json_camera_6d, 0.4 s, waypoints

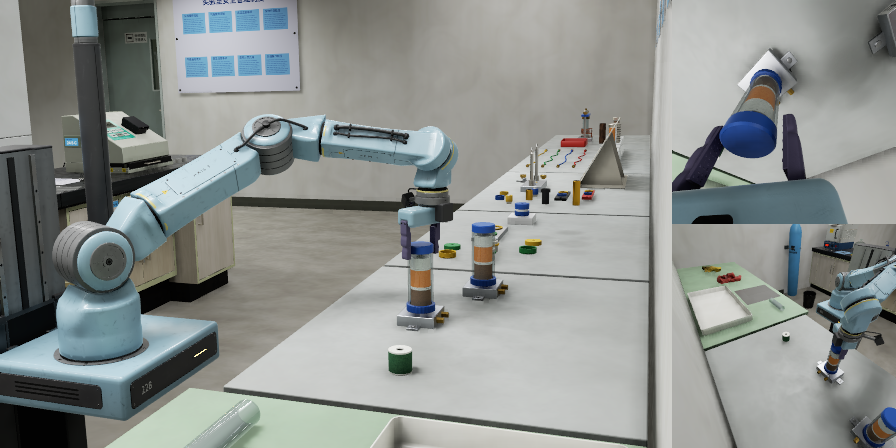R 194 47 1617, 2 98 19, 78 -14 62, 66. Camera 498, -3 -98 -18
{"arm": {"position": [0.194, 0.047, 1.617], "rotation": [-0.631, -0.137, 0.763, 0.775, -0.137, 0.616], "gripper": 0.066}}

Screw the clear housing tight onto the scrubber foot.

{"arm": {"position": [0.169, 0.045, 1.628], "rotation": [-1.000, 0.025, 0.001, -0.004, -0.187, 0.982], "gripper": 0.066}}
